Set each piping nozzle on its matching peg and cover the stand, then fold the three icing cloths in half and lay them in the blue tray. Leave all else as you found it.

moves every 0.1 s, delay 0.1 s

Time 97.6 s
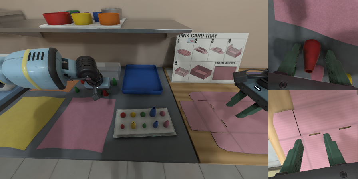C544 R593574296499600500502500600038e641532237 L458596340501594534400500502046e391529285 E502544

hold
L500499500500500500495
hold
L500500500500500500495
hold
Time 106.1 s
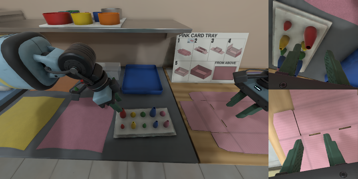C544 R593574296499600500502500600038e641532237 L484578306533594507480500598043e390524283 E502544

L488497518500485500500
L486498520500485500500
L486498522500485500500
L486499523500485500500
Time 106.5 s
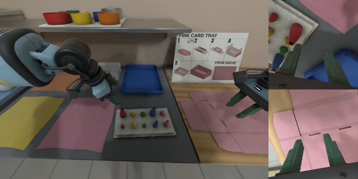C544 R593574296499600500502500600038e641532237 L479577315531594515458500591043e388524282 E502544

L485499523500485500500e498496497
L485499523500485500500
L486499522500485500500
L486500520500485500500
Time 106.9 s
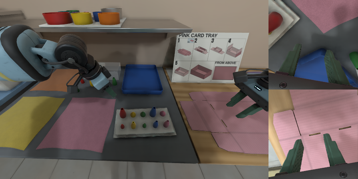C544 R593574296499600500502500600038e641532237 L473577325527594521438500578043e387523281 E502544

L486500520500485500500
L487500519500485500500
L488502517500485500500
L488503517501485501500
